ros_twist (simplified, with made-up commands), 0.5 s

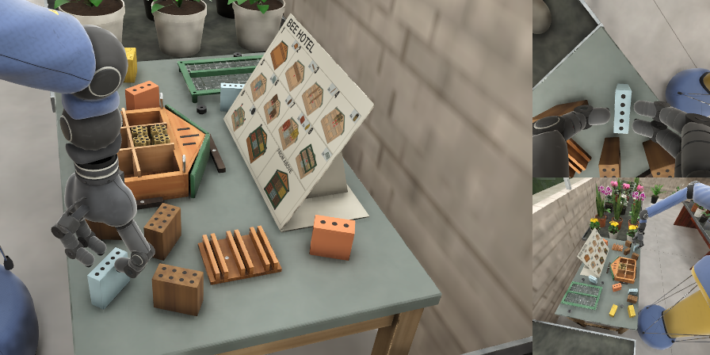R 400 -723 69, -1 0 -100, -62 79 0, 32, tips 0 -27 158, 15 27 160, -15 28 160. Base. Camera 281 -1409 754, 40 69 -60, 89 -45 7

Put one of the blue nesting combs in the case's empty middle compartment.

twist: {linear: {x: -0.001, y: -0.001, z: -0.027}, angular: {x: 0.00, y: 0.00, z: 0.00}}
gripper: {position: 0.020}
thumb: {thumb_x: 0.000, thumb_y: 0.007, thumb_z: 0.000}
index: {index_x: 0.000, index_y: -0.017, index_z: 0.000}
middle: {middle_x: 0.000, middle_y: -0.017, middle_z: 0.000}
cmd_vel: {linear: {x: 0.000, y: 0.000}, angular: {z: 0.000}}
